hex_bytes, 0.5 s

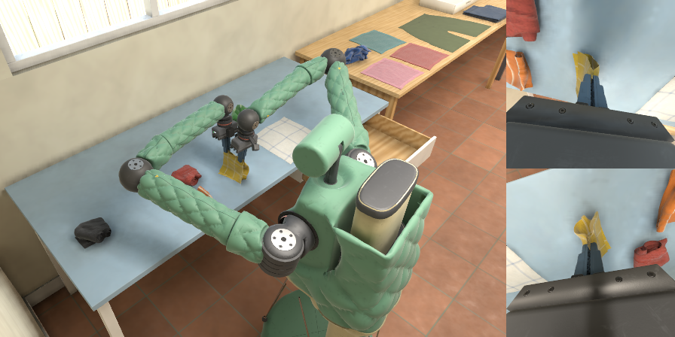R -61 1125 1347, -16 99 4, -72 -9 -69, 2. L -126 1125 1414, 3 99 -16, 72 9 69, 3. Base. Camera 2031, -1 66 75, 100 1 0

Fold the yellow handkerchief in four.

81D6148C36317F183EFFF8149F48C89C87F97C1F20800800800
